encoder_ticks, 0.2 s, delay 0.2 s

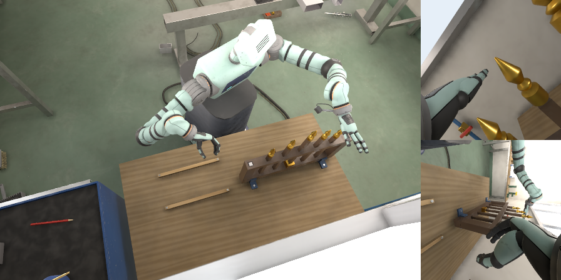R joints 12 75 61 128 139 -106 -18, 408 -377 252, 68 -18 -70, 26 97 0, 34, tips 13 16 105, 18 62 105, 4 62 105. L joints 106 46 -44 86 72 -88 70, 702 62 312, 46 -12 -88, -86 21 -47, 24, tips 47 -87 62, 22 -120 82, 3 -128 85. Torso joints 119. Base. Camera 710 -614 1224, -33 26 -91, 60 80 1
2189,2898,2739,3502,3624,847,1840,34,13,16,105,18,62,105,4,62,105,3250,2572,1547,3024,2872,1048,2845,24,47,-87,62,22,-120,82,3,-128,85,119,0,0,2048

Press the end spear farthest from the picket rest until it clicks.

2189,2897,2739,3502,3624,847,1839,34,12,16,105,19,63,105,4,63,105,3188,2578,1537,3073,2816,1080,2869,24,47,-87,62,22,-120,82,3,-128,86,119,0,0,2048
